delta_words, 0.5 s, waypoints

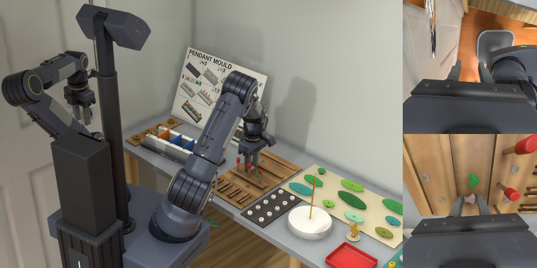R 184 1223 1780, 0 100 0, -67 0 -74, 34. L -422 1022 1784, 0 100 0, 78 0 -62, 41. Camera 1236, 0 52 85, 100 0 0

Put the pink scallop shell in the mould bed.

R right 0 tipaway 0 close 16 L right 0
